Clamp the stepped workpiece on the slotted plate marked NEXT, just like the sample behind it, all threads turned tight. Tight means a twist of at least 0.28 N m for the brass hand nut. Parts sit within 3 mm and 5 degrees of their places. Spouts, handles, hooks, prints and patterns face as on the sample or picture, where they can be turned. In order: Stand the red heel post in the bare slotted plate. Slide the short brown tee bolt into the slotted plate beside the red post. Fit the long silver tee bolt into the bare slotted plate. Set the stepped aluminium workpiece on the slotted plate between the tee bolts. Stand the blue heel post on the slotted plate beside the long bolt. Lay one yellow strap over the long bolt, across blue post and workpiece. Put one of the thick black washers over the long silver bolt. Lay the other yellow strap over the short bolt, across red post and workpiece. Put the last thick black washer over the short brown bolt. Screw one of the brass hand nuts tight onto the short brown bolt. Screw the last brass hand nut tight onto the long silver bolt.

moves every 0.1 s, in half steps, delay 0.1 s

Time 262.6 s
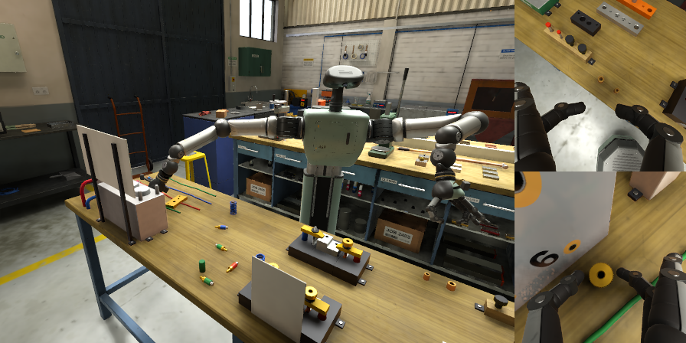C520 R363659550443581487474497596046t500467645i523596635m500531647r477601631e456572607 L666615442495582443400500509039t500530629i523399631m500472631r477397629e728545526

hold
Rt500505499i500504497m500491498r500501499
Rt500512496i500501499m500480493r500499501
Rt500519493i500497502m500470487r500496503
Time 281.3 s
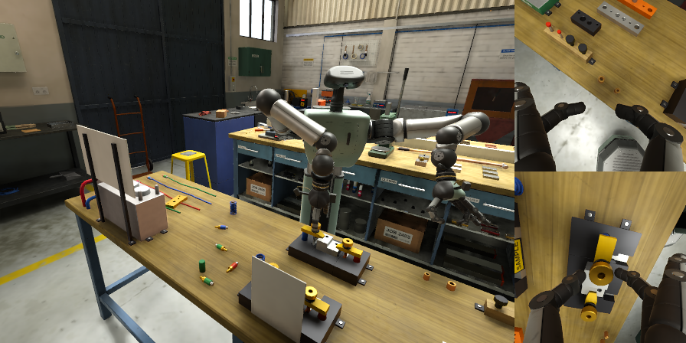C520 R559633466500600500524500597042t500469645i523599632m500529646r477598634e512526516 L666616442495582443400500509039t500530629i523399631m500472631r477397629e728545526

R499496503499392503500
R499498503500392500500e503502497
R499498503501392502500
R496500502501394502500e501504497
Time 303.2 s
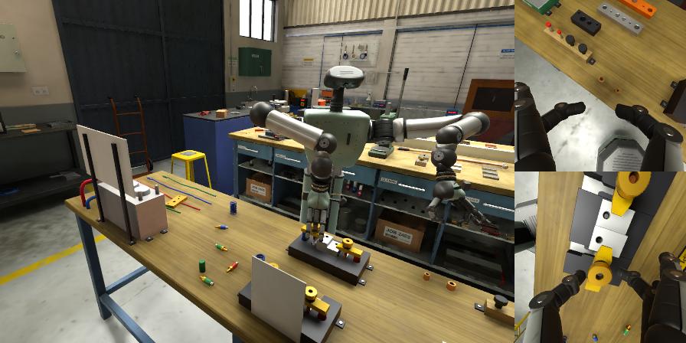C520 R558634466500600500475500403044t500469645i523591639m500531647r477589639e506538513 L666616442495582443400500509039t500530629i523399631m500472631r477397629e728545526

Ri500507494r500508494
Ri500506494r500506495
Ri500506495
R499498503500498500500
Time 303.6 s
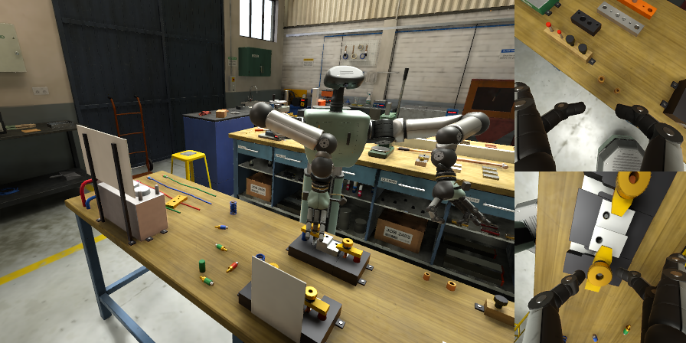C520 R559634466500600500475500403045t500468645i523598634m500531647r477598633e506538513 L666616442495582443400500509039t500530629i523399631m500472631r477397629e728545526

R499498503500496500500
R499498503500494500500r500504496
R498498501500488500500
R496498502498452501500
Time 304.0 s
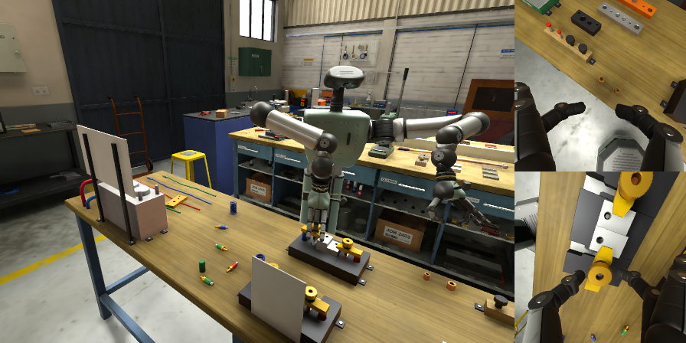C520 R559634466500600500478500402045t500468645i523602629m500531647r477599632e507538513 L666616442495582443400500509039t500530629i523399631m500472631r477397629e728545526

R499498503498412501500e510480503
R499498503500396500500
R499498503501392502500e517476504
R499500503501390502500
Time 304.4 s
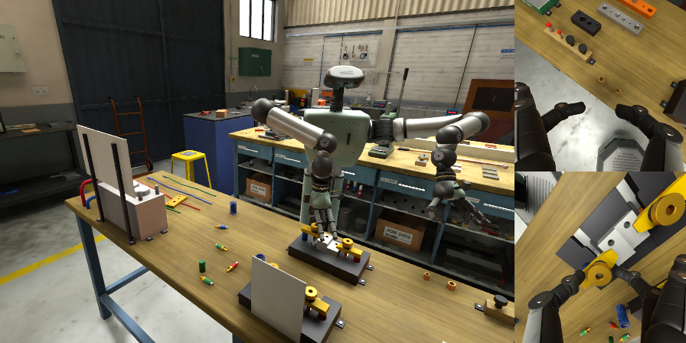C520 R559634465500600499533499406045t500468645i523603629m500531647r477599632e508535513 L666616442495582443400500509039t500530629i523399631m500472631r477397629e728545526

R498498501500392500500e517476504
R497498503500392500500
R497498503501392502500
R499498503501392502500e513492499
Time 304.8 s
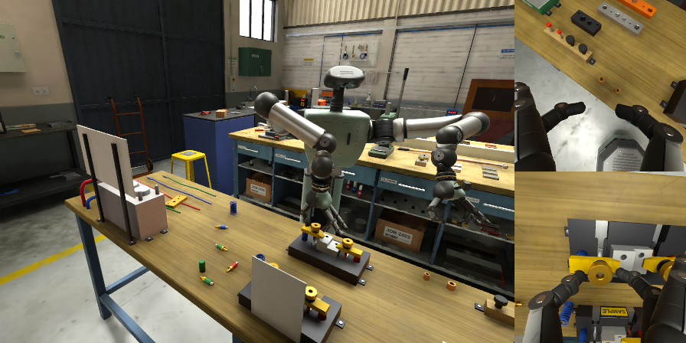C520 R558634466500600500592500461045t500468645i523603629m500531647r477599632e511529515 L666616442495582443400500509039t500530629i523399631m500472631r477397629e728545526

R498498501500392500500
R498498501500390500500e501502497
R499498503499392503500e501504497
R497500503499392503500e501506497
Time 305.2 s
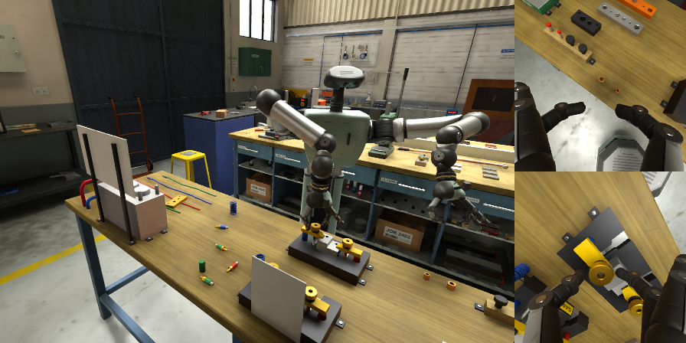C520 R559634466500600500591500542045t500468645i523603629m500531647r477599632e512527515 L666616442495582443400500509039t500530629i523399631m500472631r477397629e728545526

R499498503501392502500
R499498503501390502500e503502497
R499498503500390500500e498510494
R497500503500392500500e501506497
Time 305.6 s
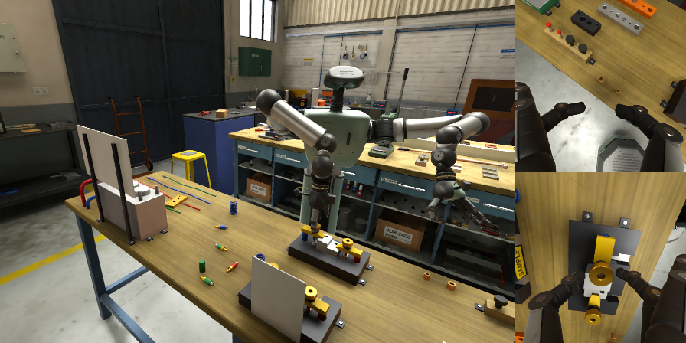C520 R559634466499600500531500595045t500468645i523603629m500531647r477599632e512527515 L666616442495582443400500509039t500530629i523399631m500472631r477397629e728545526

R498500501501392502500e504502498
R499498503501392502500
R499498503500398500500e504498498
R499498503500436500500
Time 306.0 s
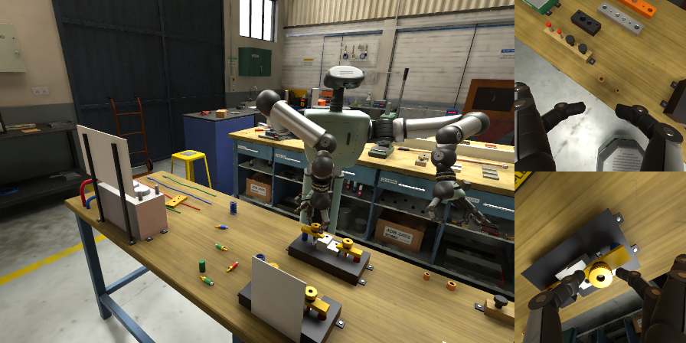C520 R558634466500600500451500587045t500468645i523603629m500531647r477599632e513527515 L666616442495582443400500509039t500530629i523399631m500472631r477397629e728545526

hold
hold
hold
Rt500502500m500497500
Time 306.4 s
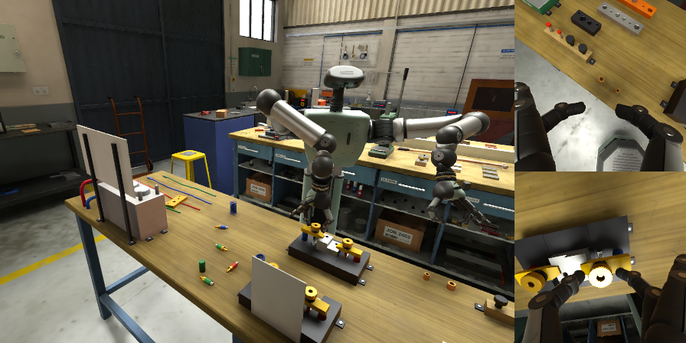C520 R559634466500600500429500570045t500468645i523603629m500531647r477599632e513527515 L666616442495582443400500509039t500530629i523399631m500472631r477397629e728545526

R500498504t500505499i500499501m500491498r500503497
Rt500501500i500500499m500499500r500504497
Rt500503500m500498500
Rt500504501i500501499m500497501
hold
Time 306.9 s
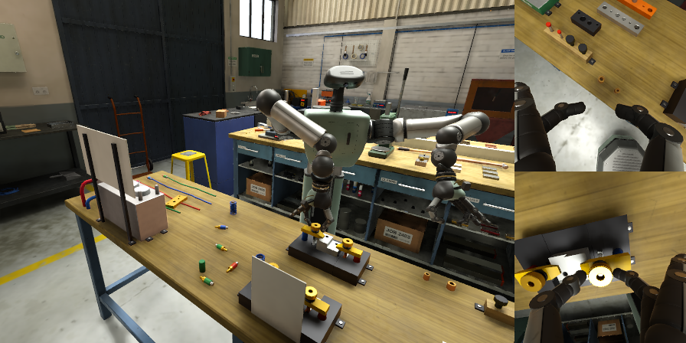C520 R559634466500600500429500570039t500470644i523600631m500527646r477601631e513527515 L666616442495582443400500509039t500530629i523399631m500472631r477397629e728545526

Rt500504500m500495500
Rt500505500m500500499
Rt500506499i500502498m500491498
Rt500518494i500499501m500472489r500497503
Rt500528487i500496503m500456476r500494505
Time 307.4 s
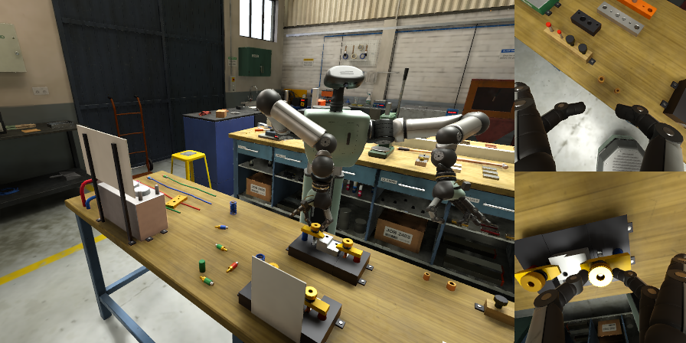C520 R559634466500600500429500570032t500475645i523601631m500525646r477602629e513527515 L666616442495582443400500509039t500530629i523399631m500472631r477397629e728545526

Rt500531485i500493505m500455473r500494505
Rt500529486i500493505m500457476r500494505
Rt500527488i500493505m500459478r500494505
Rt500526489i500493504m500461480r500494505
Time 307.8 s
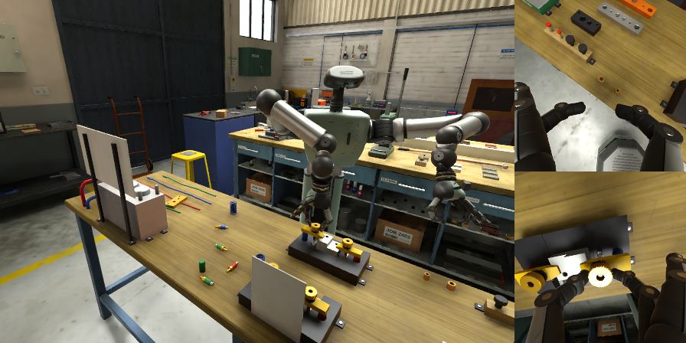C520 R559634466500600500429500570028t500477644i523594636m500522646r477597634e513527515 L666616442495582443400500509039t500530629i523399631m500472631r477397629e728545526

Rt500525489i500493504r500494504
R498498501498496501500t500528487i500493504m500457476
R499498498498484501500t500531485i500493504m500454472
R500498494500472500500t500532484i500493504m500453471e500510496
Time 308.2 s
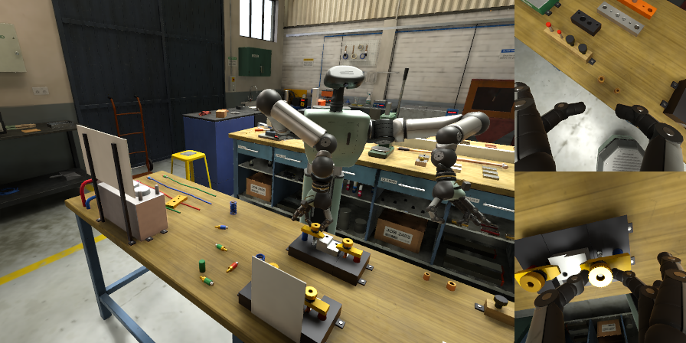C520 R559634466499600500428500569028t500477644i523586641m500522646r477587641e513527515 L666616442495582443400500509039t500530629i523399631m500472631r477397629e728545526

R498494496499472498500i500494503
R497492499499482498500e495510498
R500492500499506498500e496510495
R500492500499532498500e496510495
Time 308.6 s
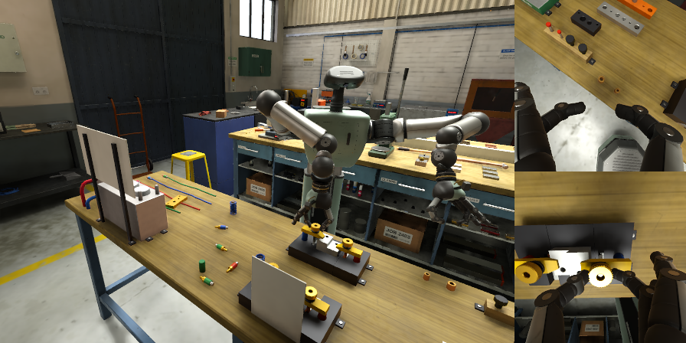C520 R559634465500600500416500555028t500477644i523579645m500522646r477585643e512528515 L666616442495582443400500509039t500530629i523399631m500472631r477397629e728545526

R500492500497566499500
R500492500497594499500
R498492501499606498500
R498492501499608498500e494516496
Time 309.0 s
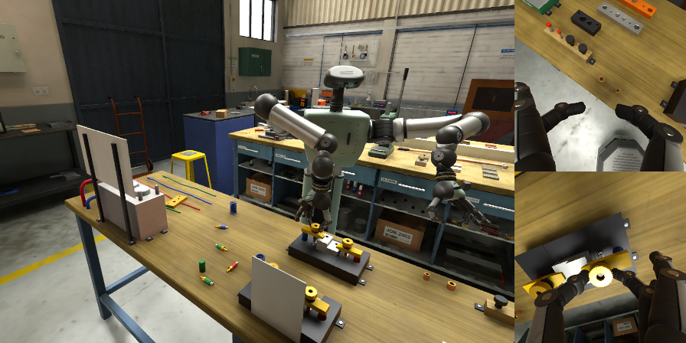C520 R559634465500600500449500586028t500477644i523578645m500522646r477585643e510532514 L666616442495582443400500509039t500530629i523399631m500472631r477397629e728545526

R500492500497610499500e497512497
R500492500497612499500e494516496
R498492501497610499500e491520495
R498492501497602499500e497512497
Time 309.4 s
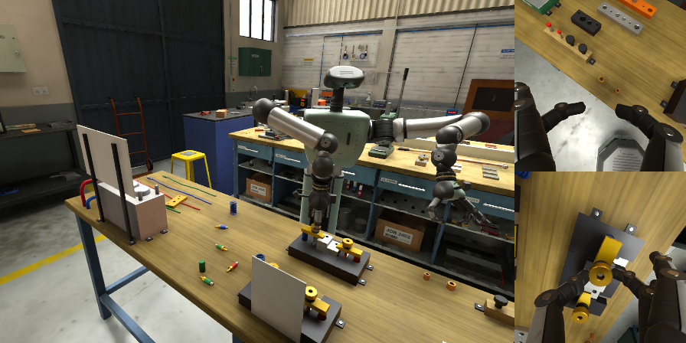C520 R559634465500600500528500596028t500477644i523578645m500522646r477585643e508535513 L666616442495582443400500509039t500530629i523399631m500472631r477397629e728545526

R497492499497564499500e502502499
hold
R498492501500506500500
hold
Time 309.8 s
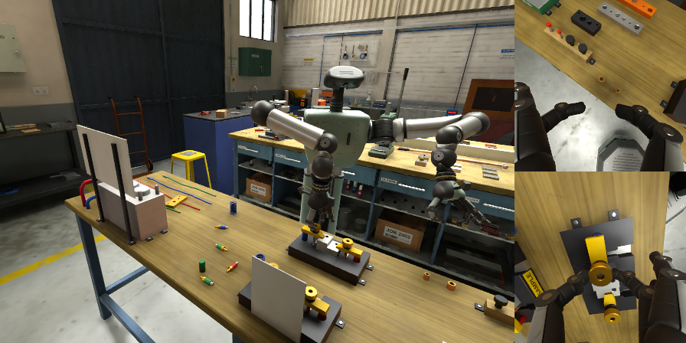C520 R559634465500600500569500572028t500477644i523578645m500522646r477585643e508537513 L666616442495582443400500509039t500530629i523399631m500472631r477397629e728545526

hold
R497492499497530499500
R499492498497554499500e506492500
R499492498498540501500e512482502
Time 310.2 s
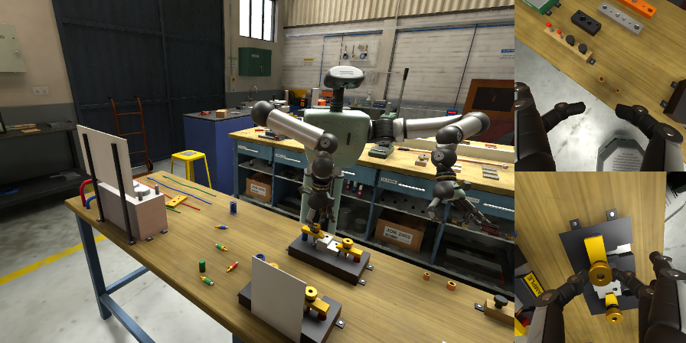C520 R559634465500600500575500566028t500477644i523578645m500522646r477585643e507538513 L666616442495582443400500509039t500530629i523399631m500472631r477397629e728545526

R499492498498516501500
hold
hold
R497492499497530499500
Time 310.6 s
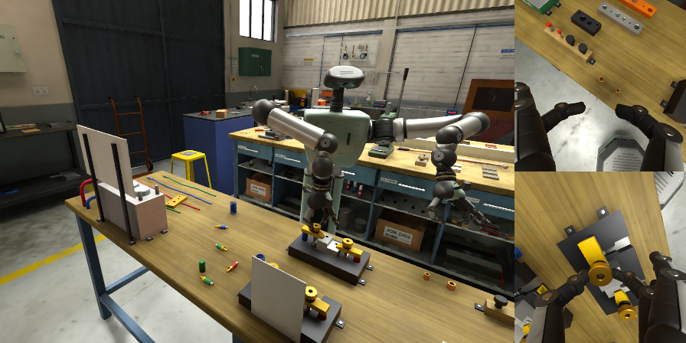C520 R559634465500600500586500551028t500477644i523578645m500522646r477585643e508536513 L666616442495582443400500509039t500530629i523399631m500472631r477397629e728545526

R499492498497554499500
R499492498498540501500
hold
hold
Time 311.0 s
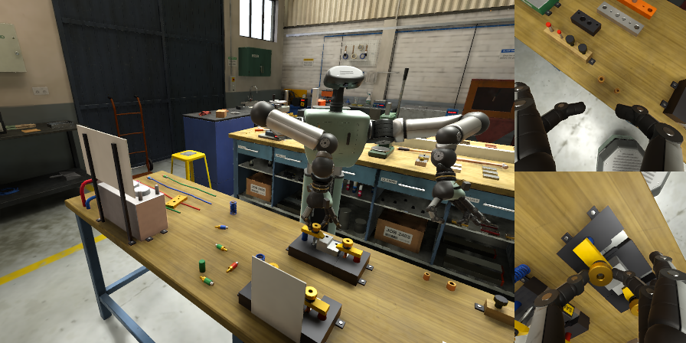C520 R559634465500600500596500529028t500477644i523578645m500522646r477585643e507538512 L666616442495582443400500509039t500530629i523399631m500472631r477397629e728545526

R499492498499532498500e504492500
R499492498499556498500e507488501
R499492498497540499500e506494500
Re504496500
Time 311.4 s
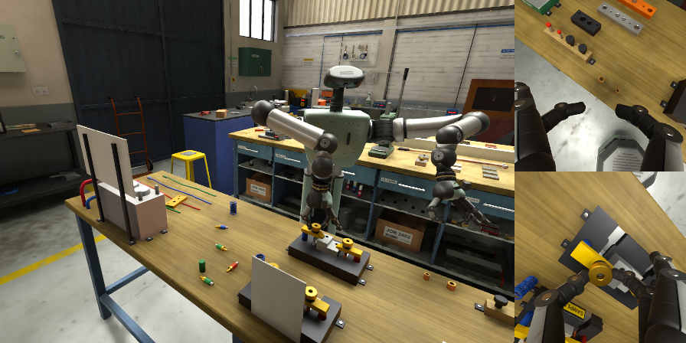C520 R559634465500600501600500508028t500477644i523578645m500522646r477585643e508537513 L666616442495582443400500509039t500530629i523399631m500472631r477397629e728545526

R499492498498504501500
hold
R499492498499506498500
R499492498499530498500
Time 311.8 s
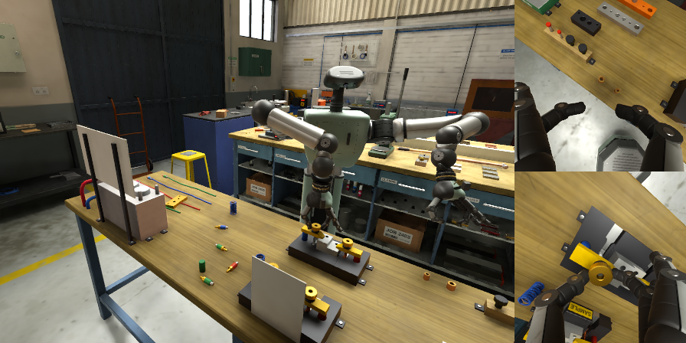C520 R559634465499600500600501502028t500477644i523578645m500522646r477585643e508536513 L666616442495582443400500509039t500530629i523399631m500472631r477397629e728545526

R499492498498552501500
R499492498498540501500
hold
hold
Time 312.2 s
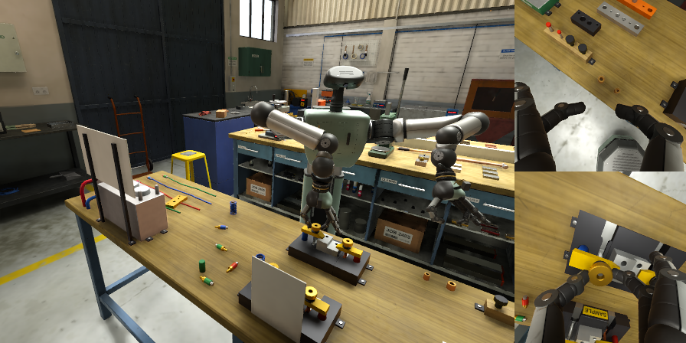C520 R559634465499600500597501477028t500477644i523578645m500522646r477585643e507538512 L666616442495582443400500509039t500530629i523399631m500472631r477397629e728545526

R498492496497530499500e507486501
R498492496497556499500e507486501
R499492498497542499500
hold
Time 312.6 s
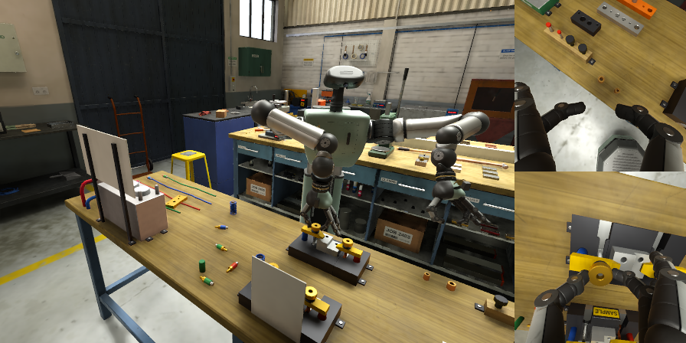C520 R559634465500600500590500457028t500477644i523578645m500522646r477585643e508537513 L666616442495582443400500509039t500530629i523399631m500472631r477397629e728545526

hold
R498492496500502500500
hold
hold
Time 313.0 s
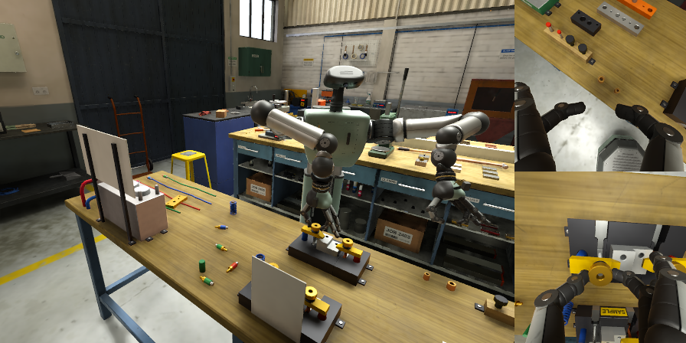C520 R559634465500600500588500452028t500477644i523578645m500522646r477585643e508537513 L666616442495582443400500509039t500530629i523399631m500472631r477397629e728545526

R499492498497530499500
R498492496497556499500e502500499
R498492496498542501500e506494500
R498492496498516501500e506496500
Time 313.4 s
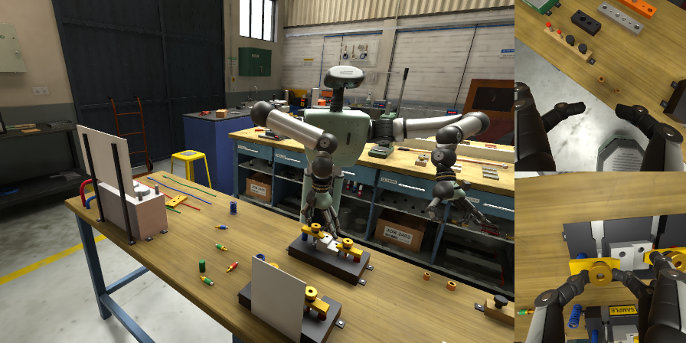C520 R559634465500600500576500435028t500477644i523578645m500522646r477585643e507537513 L666616442495582443400500509039t500530629i523399631m500472631r477397629e728545526

hold
R498492496
R498492496499506498500
R498492496499520498500
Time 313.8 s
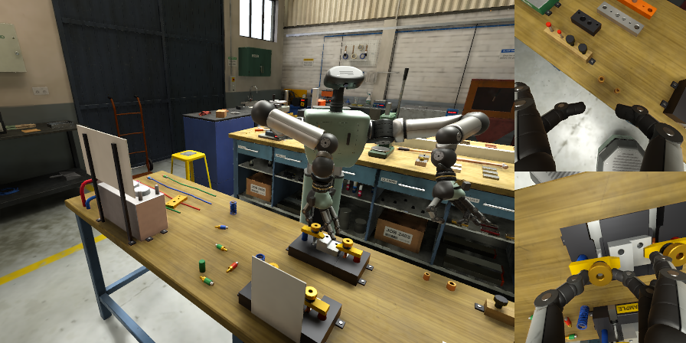C520 R559634465500600500572500431028t500477644i523578645m500522646r477585643e508537513 L666616442495582443400500509039t500530629i523399631m500472631r477397629e728545526

R498492496498532501500
R498492496498524501500
hold
R498492496497504499500
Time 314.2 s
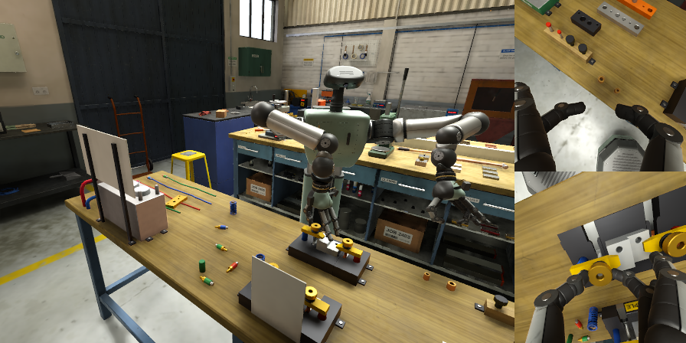C520 R559634465500600501561501421028t500476644i523578645m500522646r477585643e508538512 L666616442495582443400500509039t500530629i523399631m500472631r477397629e728545526

hold
R498492496498506501500
R498492496498520501500e511486500
R498492496497532499500e510480503
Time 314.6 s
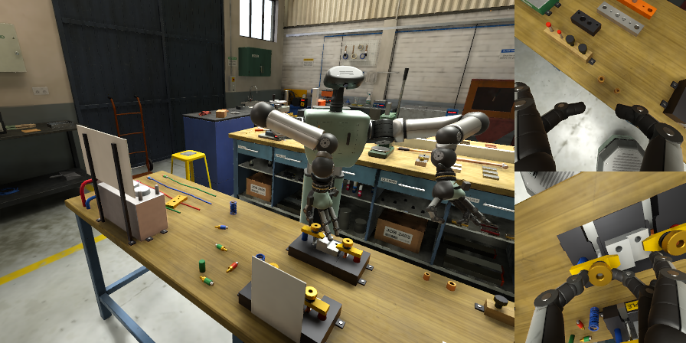C520 R559634465500600500560500420028t500476644i523578645m500522646r477585643e507538512 L666616442495582443400500509039t500530629i523399631m500472631r477397629e728545526

R498492496497524499500
hold
hold
R498492496499522498500
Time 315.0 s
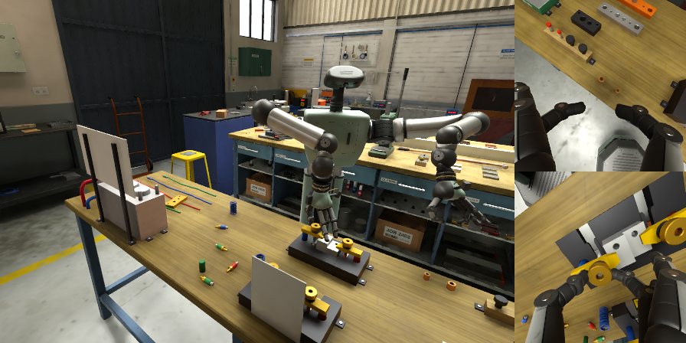C520 R559634465500600500548500412028t500476644i523578645m500522646r477585643e508536513 L666616442495582443400500509039t500530629i523399631m500472631r477397629e728545526

R498492496499536498500
R498492496498526501500
R499492498498512501500
hold
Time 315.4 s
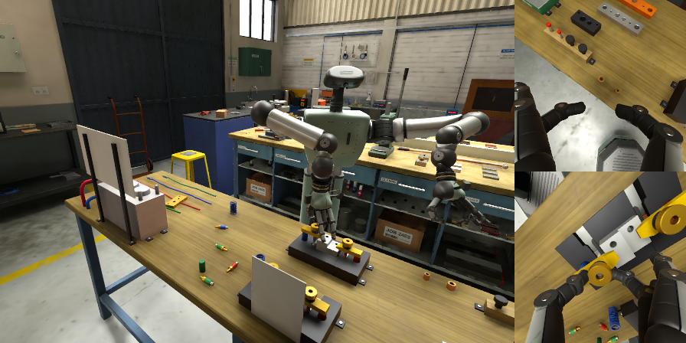C520 R559634465500600500534500406028t500476644i523578645m500521646r477585643e508537513 L666616442495582443400500509039t500530629i523399631m500472631r477397629e728545526

hold
R499492498497520499500
R499492498497536499500
R498492496500528500500
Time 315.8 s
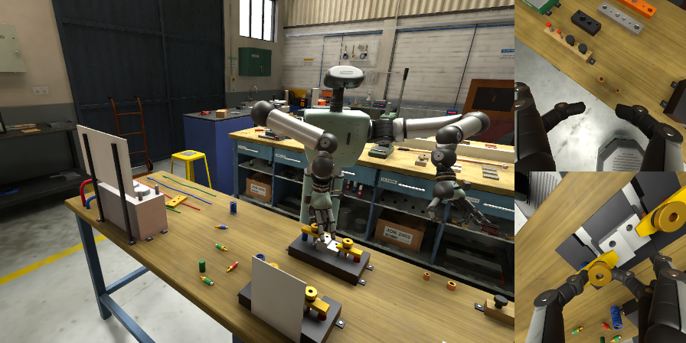C520 R559634465500600500529500404028t500476644i523578645m500521646r477585643e507538513 L666616442495582443400500509039t500530629i523399631m500472631r477397629e728545526

R498492496500512500500
hold
hold
R499492498497522499500
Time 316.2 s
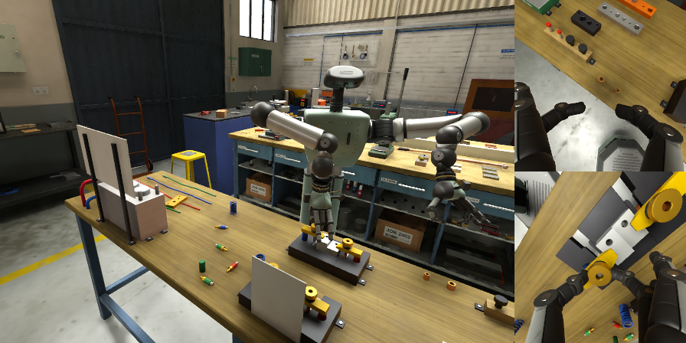C520 R559634465500600500518500402028t500476644i523578645m500521646r477585643e507538512 L666616442495582443400500509039t500530629i523399631m500472631r477397629e728545526

R499492498497536499500
R499494498500526500500
R499494498500512500500
hold
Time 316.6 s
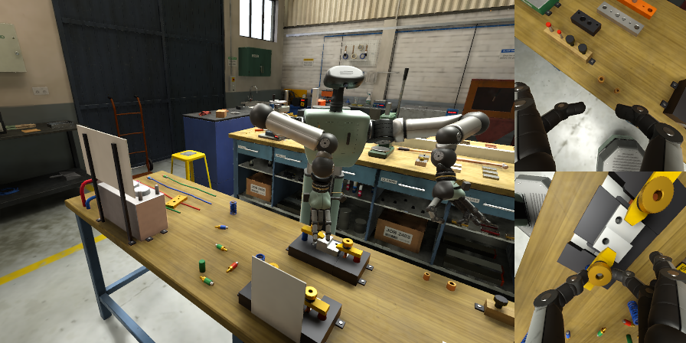C520 R559634465500600500504500400028t500476644i523578645m500521646r477585643e507540512 L666616442495582443400500509039t500530629i523399631m500472631r477397629e728545526

hold
R499492498499522498500e506494500
R499492498499538498500e504500498
R499494498498528501500
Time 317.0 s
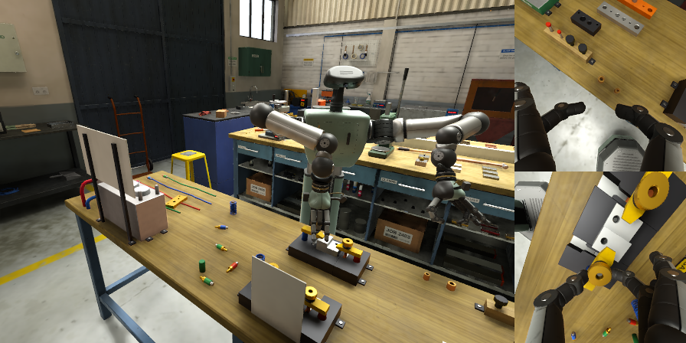C520 R559634465500600500495500400028t500476644i523578645m500521646r477585643e507539512 L666616442495582443400500509039t500530629i523399631m500472631r477397629e728545526

hold
hold
Ri500499500m500456473
Rt500525490m500465482r500503498
R506494498499502498500t500509498i500501500m500487496r500501499
